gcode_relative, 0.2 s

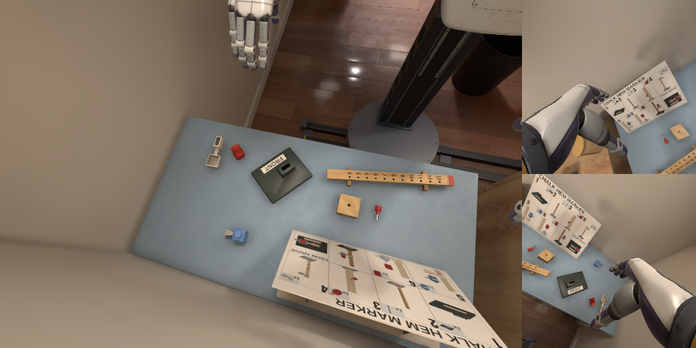R 392 -480 1184, 0 0 -100, 100 0 0, 96, tips 15 -12 123, 21 106 124, 4 106 125, -13 107 122, -28 104 102. L 615 -105 1264, 0 0 -100, -100 0 0, 96, tips 15 12 123, 21 -106 124, 4 -106 125, -13 -107 122, -28 -104 102. Base. Camera 791 -327 1576, -30 -21 -93, -27 95 -13

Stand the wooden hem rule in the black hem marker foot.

M100 (base) -0.1 -27.7 3.3
